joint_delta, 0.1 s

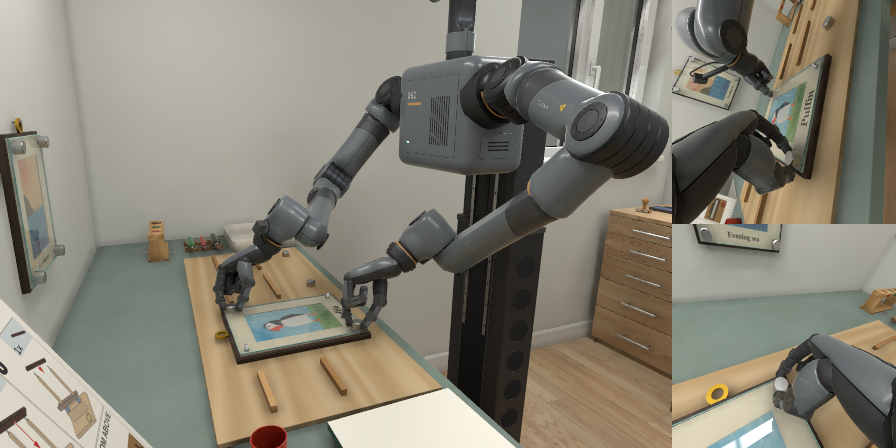R joints 34 18 -62 83 1 -78 126, 597 0 40, 23 34 -91, 66 -74 -11, 7, tips 15 31 123, 25 63 125, 6 45 64, -14 43 57. L joints 33 76 -98 128 -32 -51 77, 390 181 44, 33 25 -91, -76 64 -10, 5, tips 16 -32 123, 25 -63 125, 6 -45 64, -14 -43 56. Torso joints 730. Base. Camera 735 886 425, -38 -89 -23, -92 39 0

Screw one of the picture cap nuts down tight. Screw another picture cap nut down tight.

R499500498498497500502493t504509498i499490496m500500500r500500500 L498502499501499507504495t502492498i499511497m500500500r500500500 B500500500
